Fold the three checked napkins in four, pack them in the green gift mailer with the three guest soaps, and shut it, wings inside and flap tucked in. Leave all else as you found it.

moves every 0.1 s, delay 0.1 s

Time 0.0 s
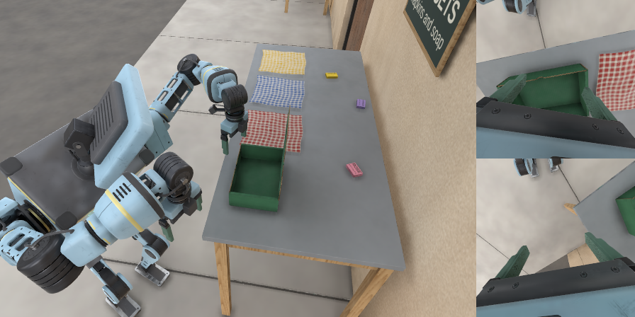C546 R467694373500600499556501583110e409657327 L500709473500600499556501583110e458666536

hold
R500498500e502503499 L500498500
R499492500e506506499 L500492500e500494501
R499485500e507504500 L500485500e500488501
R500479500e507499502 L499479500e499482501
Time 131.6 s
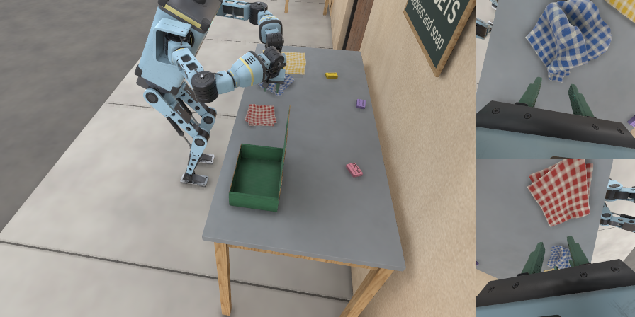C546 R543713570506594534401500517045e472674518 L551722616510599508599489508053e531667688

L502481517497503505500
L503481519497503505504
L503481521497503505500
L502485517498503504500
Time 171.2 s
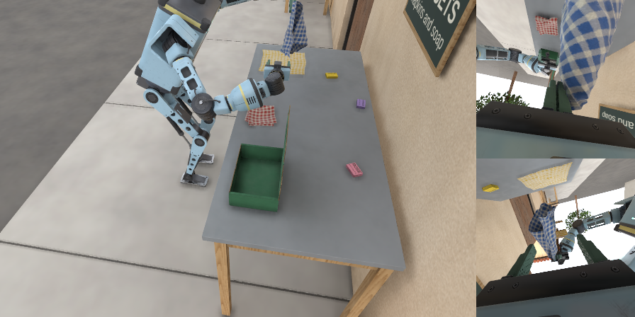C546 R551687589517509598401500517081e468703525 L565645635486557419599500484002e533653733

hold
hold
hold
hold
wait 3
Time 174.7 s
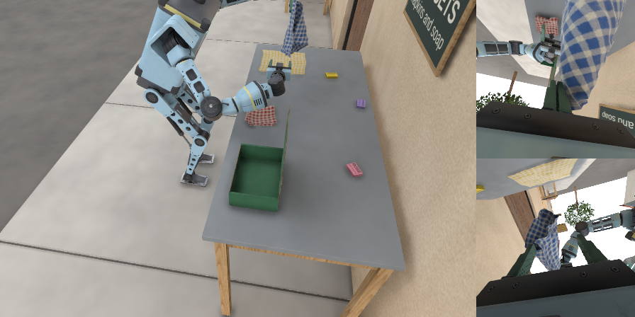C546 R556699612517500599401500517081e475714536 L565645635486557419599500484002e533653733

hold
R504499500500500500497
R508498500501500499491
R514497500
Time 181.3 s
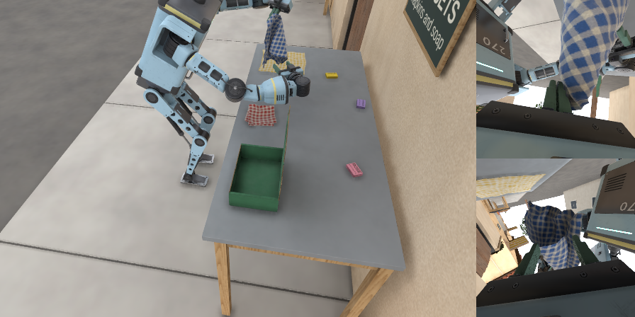C546 R556703614462500593407500462064e500704558 L540659637448557437577500436002e534664731

hold
hold
hold
hold
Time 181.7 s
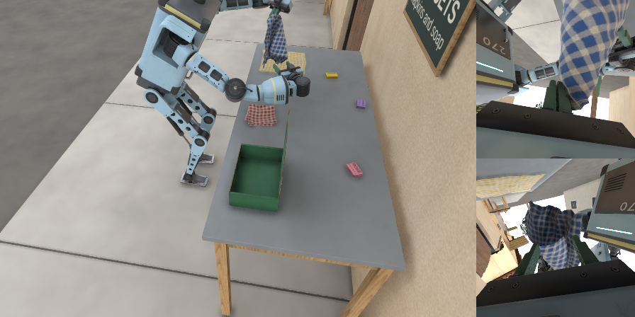C546 R556703614462500593407500462064e500704558 L540659637448557437577500436002e534664731

hold
hold
R498500499500501500500
R495500498500504500500
R490500496500509500500e476513475
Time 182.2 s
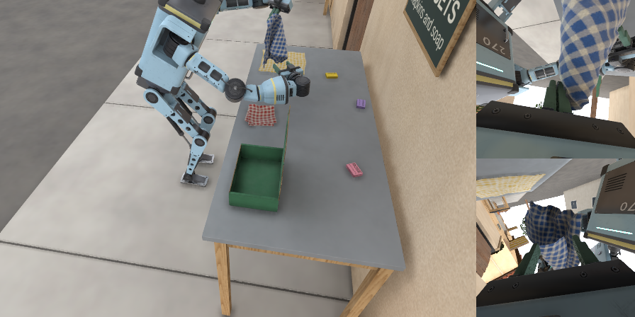C546 R556703614463500593407500463064e500704557 L540659637448557437577500436002e534664731

R485500495500512500500
R481501494500515500500
R480501494500517500500
R480501495501518500500
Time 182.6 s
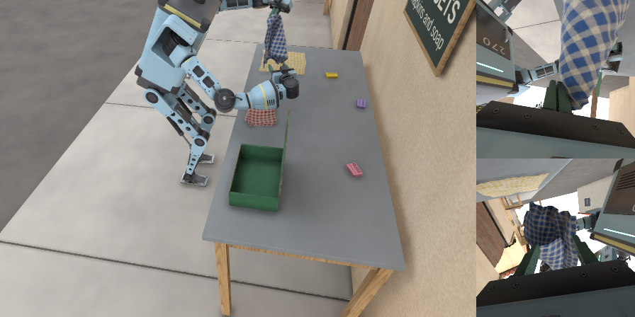C546 R550704613480501598402500480064e486712545 L540659637448557437577500436002e534664731

R479501497501518500500
R480501499500518500500e453504474
R481501501500518500500e456500477
R481502503500517501500e458498481
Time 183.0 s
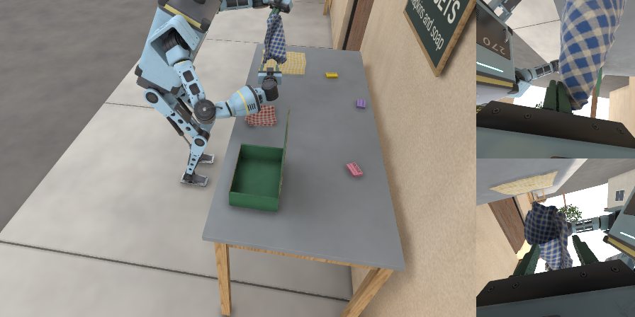C546 R541704611508500600400500508064e465716532 L540659637448557437577500436002e534664731

R481503503500517501500e460495483
R482503503499517500500
R482503504499517500500
R482504505499517501500
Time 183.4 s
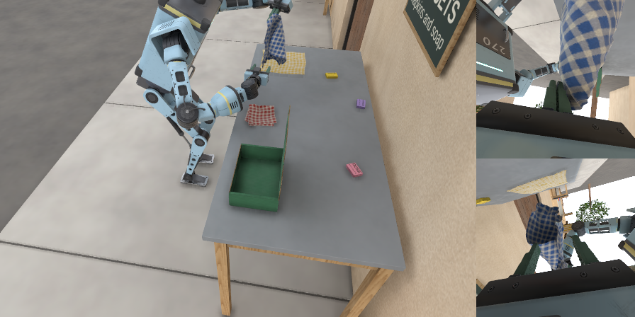C546 R533705612534502594406500534064e447714524 L540659637448557437577500436002e534664731

R482504505499516501500
R485503505499514500500
R488503505500512500500
R491502505500509500500
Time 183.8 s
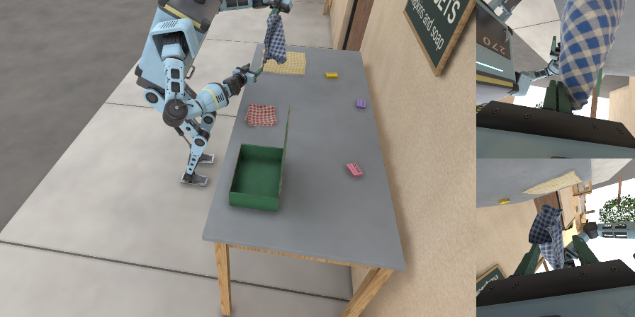C546 R525707614556503583417500556064e437705517 L539659637448557437577500436002e534664731

R494501503500506500500
hold
R499501500500501501500
hold
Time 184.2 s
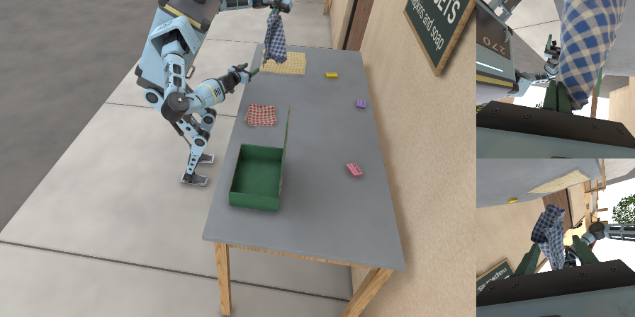C546 R522707616563503577423500563064e440695513 L540659637448557437577500436002e534664731

hold
hold
hold
R506500500500496499496
R512501499500493499500
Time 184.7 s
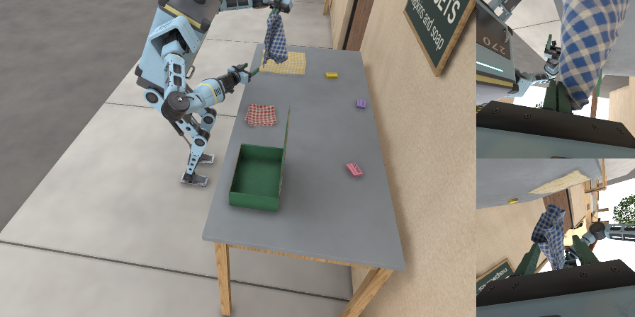C546 R522707616564504577423500564064e440694513 L540659637448557437577500436002e534664731

R514503496499492501493
R515502496500491500500
R516501497500490500496
R514502498500489500500
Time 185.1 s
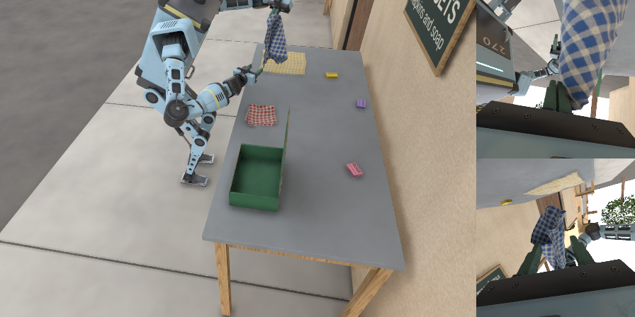C546 R528708615554504584416500554056e438710520 L540659637448557437577500436002e534664731

R512501498500489500496e517512511
R509501499500489500500e518508509
R506500501500490500500e517506508
R504501504500494500500e513505506
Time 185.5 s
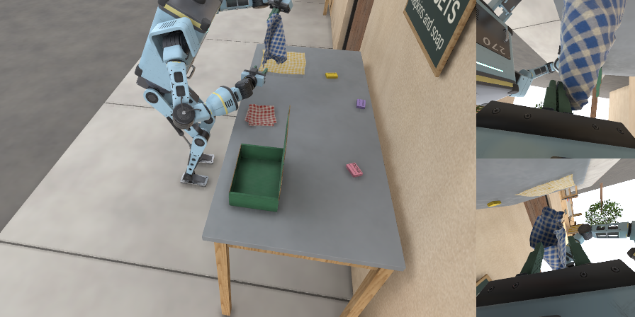C546 R533709614539504592408500539048e445716525 L540659637448557437577500436002e534664731

R504500508e510503504
R506500512e510503505
R506500516e512503506
R506501518e513504507
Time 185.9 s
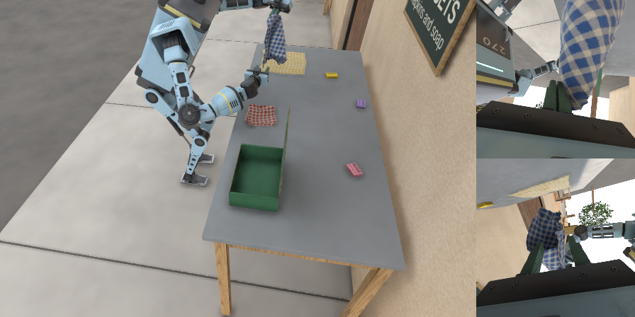C546 R535709617533504594406500533048e450718528 L540659637448557437577500436002e534664731

R505500518e512504506
R503500514e509502505
R502500509e506501503
Re503500501
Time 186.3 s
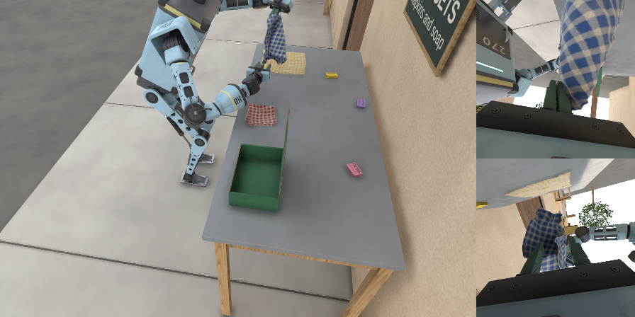C546 R537709625534504594406500534048e455720531 L540659637448557437577500436002e534664731

hold
hold
R500500500500500500487
hold
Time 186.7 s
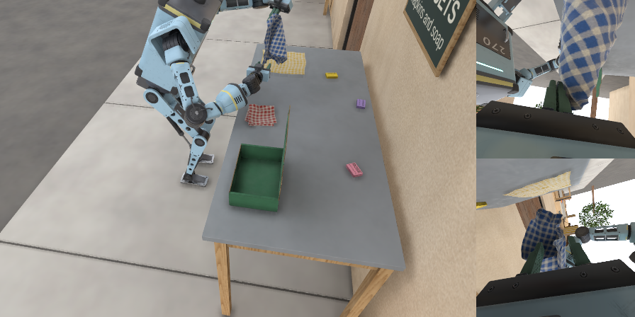C546 R538709626534504594406500534048e456720531 L540659637448557437577500436002e534664731

hold
hold
R500500500500500500488
hold
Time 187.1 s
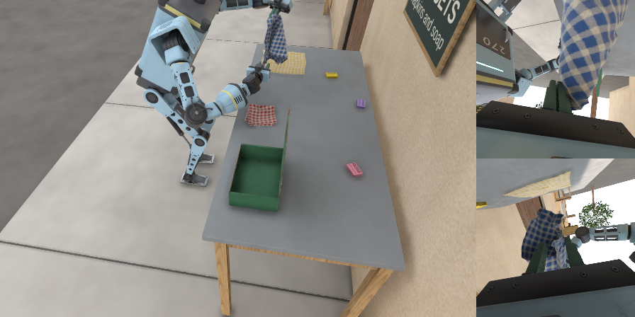C546 R538709626534504594406500534028e456720531 L540659637448557437577500436002e534664731

hold
hold
R500500500500500500489
hold
hold
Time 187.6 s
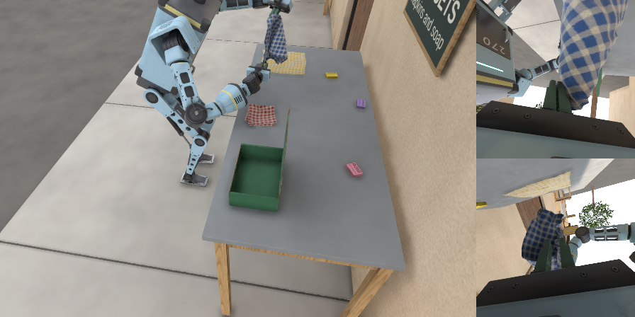C546 R538709626534504594406500534012e456720531 L540659637448557437577500436002e534664731

hold
R500500500500500500488
hold
hold
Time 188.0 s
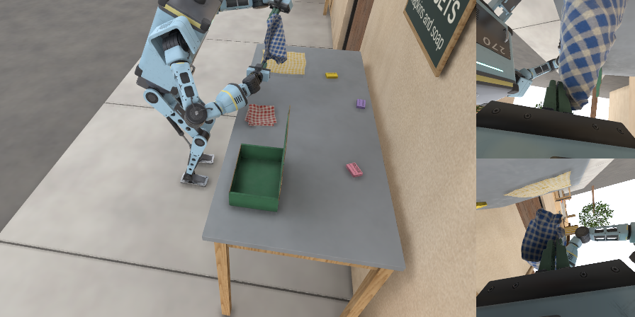C546 R538709626534504594406500534002e456720531 L540659637448557437577500436002e534664731

hold
hold
hold
hold
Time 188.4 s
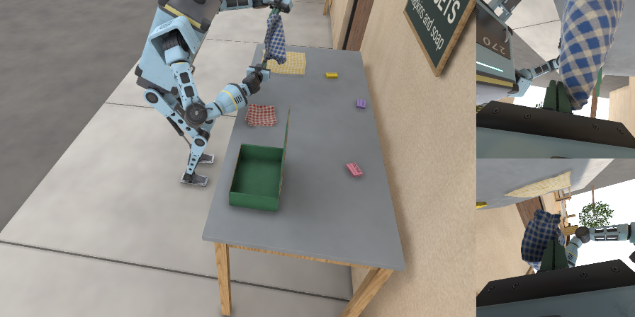C546 R538709626534504594406500534002e456720531 L540659637448557437577500436002e534664731

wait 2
R501498498499499500500 L501500500501499500500
R502496494497499501500 L503501501502498499500
R504494489494499502500 L506502503504497498500
R505491486491498503500 L509503504506496497500e499489502
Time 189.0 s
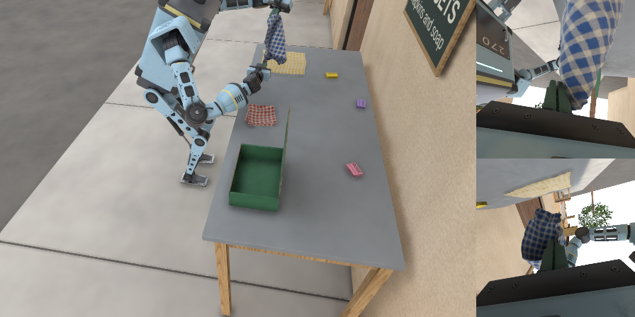C546 R538708624533506594406500533002e457718530 L540659637449559437578500438002e534664732

R507488482489497504500 L511504504507495496500e498486504
R508487480488496504500 L512504505507494495500e498488504
R508487480487496504500 L513504505508493495500
R507486480487497504500 L514504505508493495500
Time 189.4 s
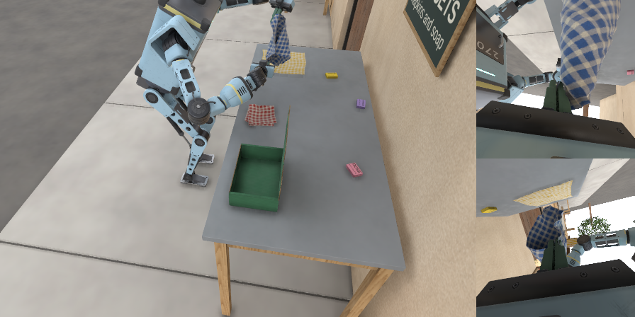C546 R541704617528522593404500529002e462708525 L545661639458567439583502444002e534659733

R507487481487497504500 L513506505508493495500
R508487482487496504500 L512505504508494495500
R508488484487496504500 L512504504508494495500
R508488486487497504500 L512504504509493495500
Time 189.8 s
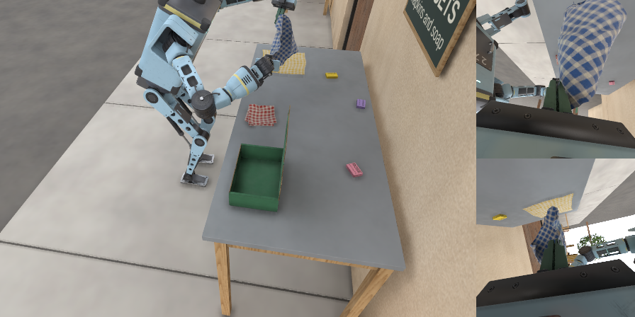C546 R545698608522542588403500524002e469697523 L550663641469577445588501453002e533654732

R508488488487497504500 L512505503509493495500
R508488489487497504500 L512505502508494495500
R508488490488498503500 L511505502507494495500
R509488492489500501500 L510504502507495495500
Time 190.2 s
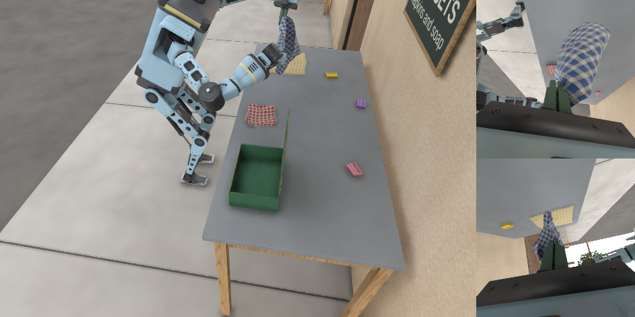C546 R548692602515560579402498520002e478689524 L556665642480586453593500462002e533650730

R510488493489501499500 L510504502507495496500
R510488493489501499500 L511505502507495496500
R509489493489501499500 L511505502507496495500
R509489493490501499500 L510504502508496495500
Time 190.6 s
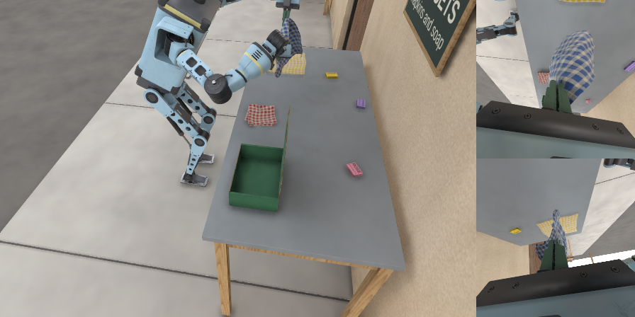C546 R553687599515572567402501521002e485681527 L561667643490592461595498470002e532647728

R509488493490501499500e511480506 L510505502508495495500e498490492
R509489493489501500500 L510504501507495495500e498489492
R509489494489501500500 L510505502507495495500
R509489494489500499500 L510505502507496495500
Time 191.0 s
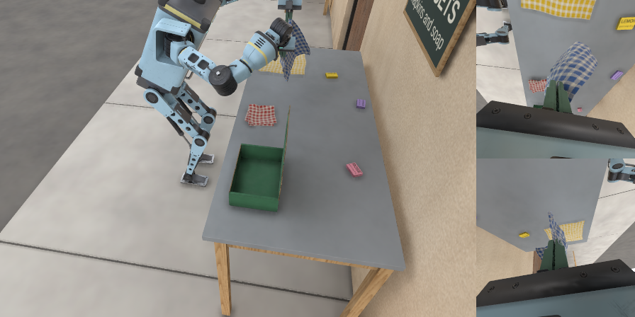C546 R557682596517582555403506522002e490673530 L565669644499596472597494476002e532643724

R509489494489500499500 L510505501507496495500
R509489495489501499500 L509504501507495496500
R507491496490501499500 L508504501506496496500
R506492497492501499500 L507504501505497496500
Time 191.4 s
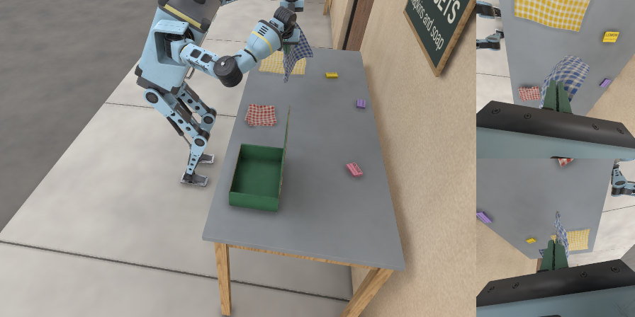C546 R561677593518590540403510521002e495666535 L570671645507598482598489482002e531641720

R505495497495501499500 L505503501504497497500
R503497498497500500500 L503502500
R501499499498500500500 L501501499501500500500
L500500500501500500500
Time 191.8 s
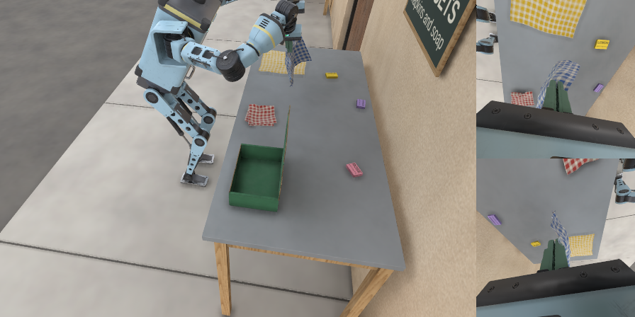C546 R563674592519593532403513521002e497662537 L572672645512599489598486485002e531640718

hold
hold
hold
hold
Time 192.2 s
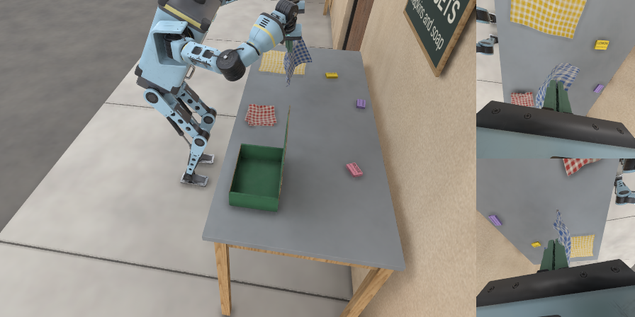C546 R563674592520593531403513521002e497662538 L572672645512599489598486485002e531640717

hold
hold
hold
hold
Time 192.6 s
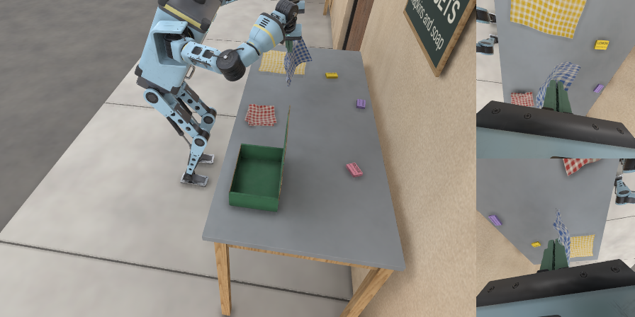C546 R563674592520593531403513521002e497662538 L572672645512599489598486485002e531640717

hold
hold
hold
hold
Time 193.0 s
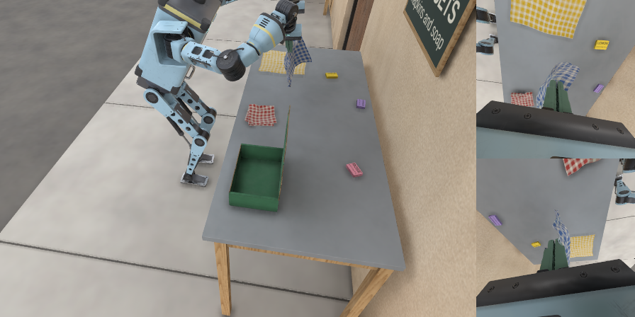C546 R563674592520593531403513521002e497662537 L572672645512599489598486485002e531640717

hold
hold
hold
hold
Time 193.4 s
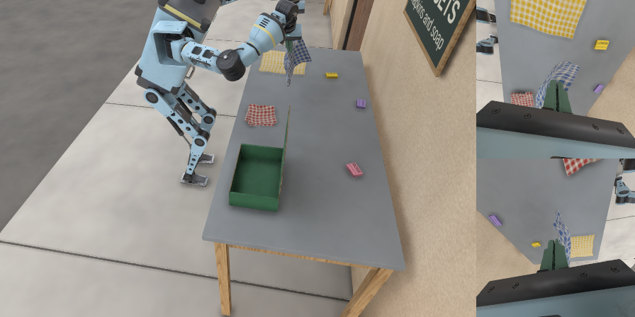C546 R563674592520593531403513521002e497662537 L572672645512599489598486485002e531640717

hold
R504500499500500499500 L504500499500500499500
R509500498499500498500 L509500499499500498500
R517500496498501497500 L517501499499500497500
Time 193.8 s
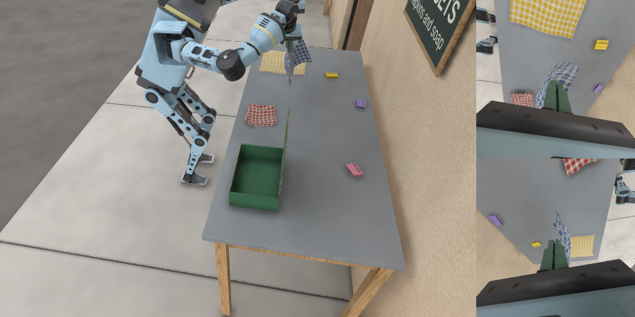C546 R564674592520593531403514521002e497662538 L573672645513599489598486485002e531640717

R523500495497502495500 L524501498499499495500
R527500494497502493500 L527500497499499493500
R527499493497502493500 L528500497499499492500
R526500493496502493500 L527500498499499492500e499499493
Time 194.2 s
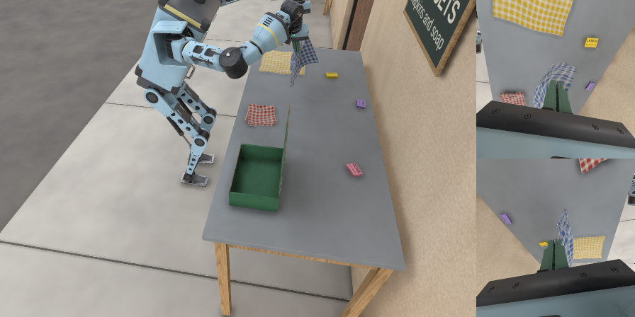C546 R573674589527593527405521523002e500661541 L582673644520597488597478486002e531641714

R524500494496502492500 L524500498499500492500
R521501495496502492500 L521500499499500492500
R518501494496503492500 L519501499499499492500
R515500495497503492500 L516501499498499491500
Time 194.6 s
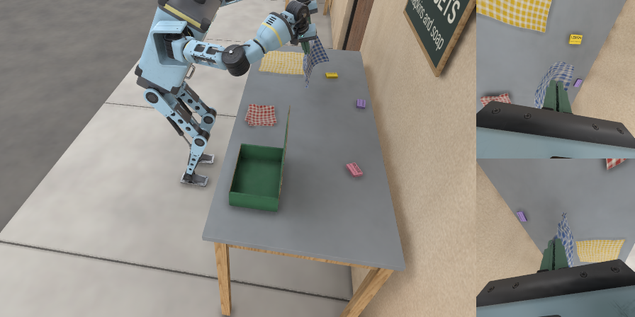C546 R584674587537590521408532524002e502660544 L593673643531594486594467487002e531641711

R513500496497502493500 L514501499498499491500
R511501497496502493500 L512501500499499492500
R509502497496502493500e497499496 L510501500499499493500
R506502497496503493500 L507501500499499492500
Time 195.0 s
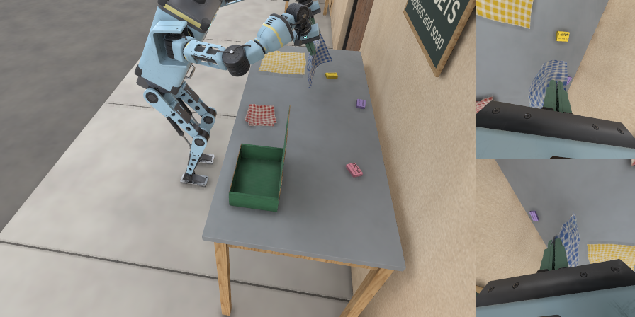C546 R590675585548587514414544525002e502660544 L599673643543589485589455489002e532642712

R504501497497503493500 L504502500499499492500
R502503498498501494500 L502503500499500494500
R499505499498501496500 L499505500499500496500
R495510501 L494510501e500499509
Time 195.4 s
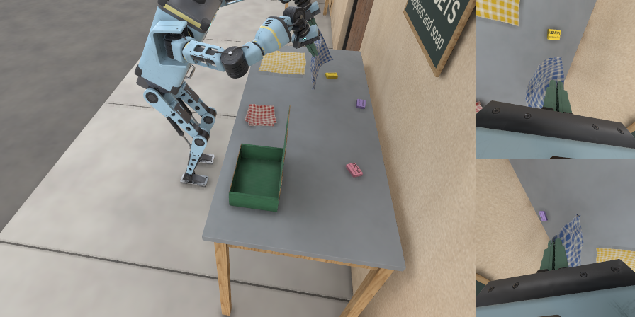C546 R592676584557582509419553525002e500661542 L602674642553584484583446491002e532643716

R490514502 L490515502
R486518502 L486517502
R484520502 L484520503
R484520503 L484520503
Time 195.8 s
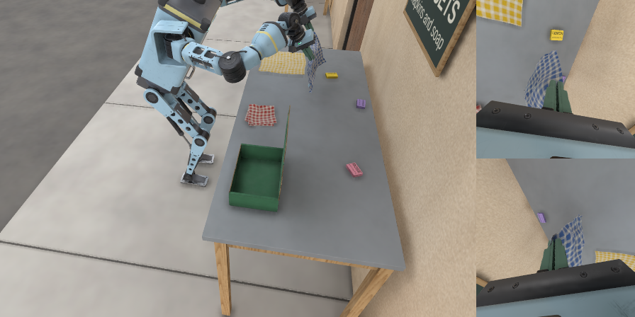C546 R588681585558581508420555525002e498665538 L597680643554582483583444491002e532644720

R484520502499500500500 L483520503
R482521503 L481520503
R479522503499500501500 L480522504501500500500
R477524503498500501500 L478524504
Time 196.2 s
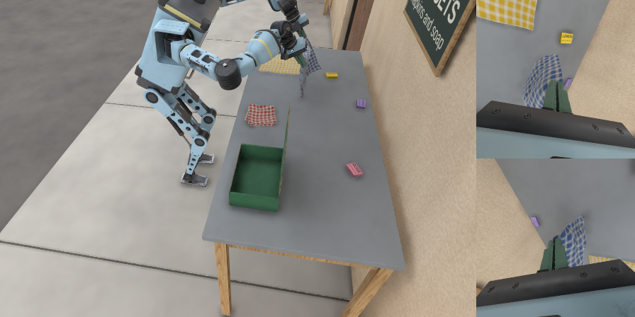C546 R580691586558581507420555525002e493670533 L590689644554582483582444491002e533647726

R476525504 L476525504e500506510
R476525504499500500500 L475525504e500505508
R475525504499500500500 L474524504501500500500e500506508
R475525505498500500500 L474524504e501507506
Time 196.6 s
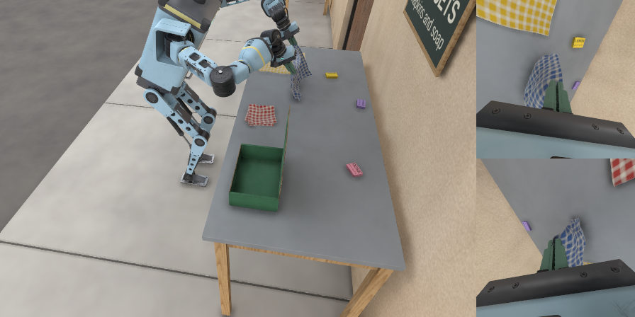C546 R569702588558581505420555524002e488675529 L579700646554582484582444491002e533650730

R475526505 L475526504
R476524504499500501500 L476524504
R476524504499500501500e490506494 L475524504501500501500
R477522504498500500500 L477521503
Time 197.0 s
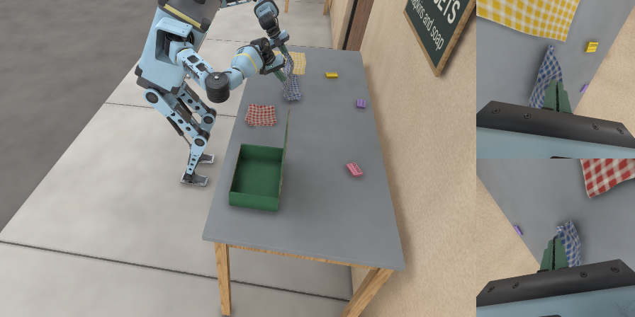C546 R558713590558582504420555523002e483680525 L568711648554582485582444490002e533654733

R479521504 L478521503501500500500
R480520504499500500500 L479520504
R480519503499500500500 L480520503501500499500
R481519503498500500500 L481519503e501507496
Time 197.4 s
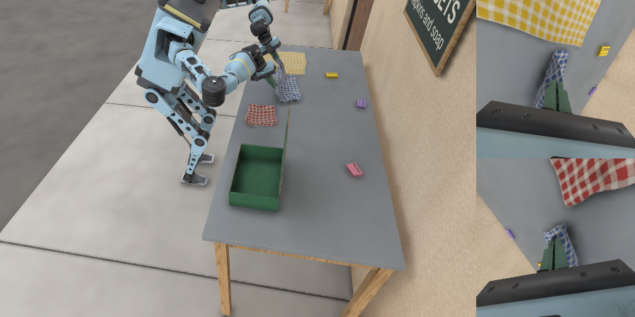C546 R549722591558582502420556522002e479684523 L558720650554583486582444490002e534659733

R481519503498500499500 L480519503e501507496
R482519503 L481518503500500499500
R482518503499500499500 L482518503
R484514503498500499500 L483514503500500499500
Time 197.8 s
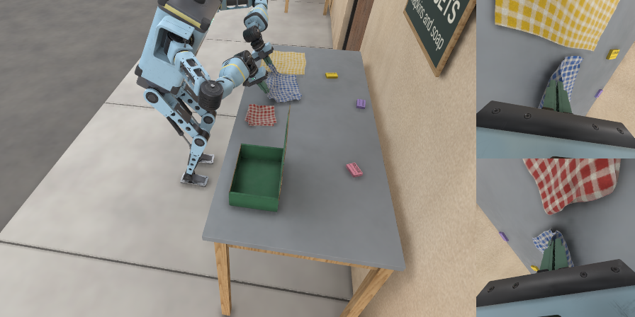C546 R540731593558581501420557520002e475688523 L550729651556582487581443490002e534663731

R484514503 L484514503
R486513503499501499500 L486512502500500499500
R487511502 L487511502
R488510502 L487510502501500499500
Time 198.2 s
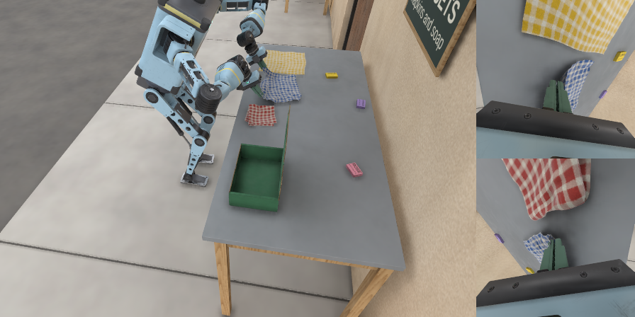C546 R533737594560580499421559520002e473692523 L543735652557581486580442490002e535668730

R488509502500500499500 L488509502
R488509502 L488508502500500499500
R489508502499500499500 L489508502e501505496
R490507502499500499500 L490507502499500499500e500505495
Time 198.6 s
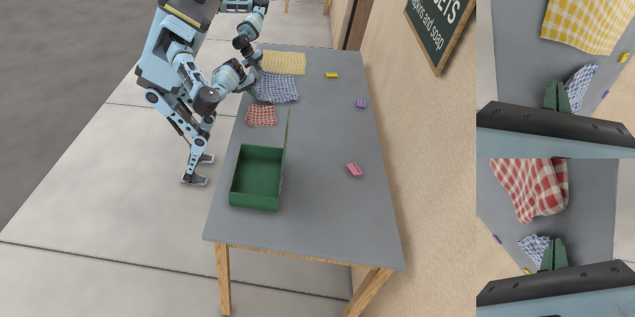C546 R528741595560580498422559520002e471695522 L537739653558580487580440489002e535671728

R491506501500500499500 L491505501e500505496
R493504501500500499500 L492505501500500499500
R494503501 L494504501
R496502501 L496502501
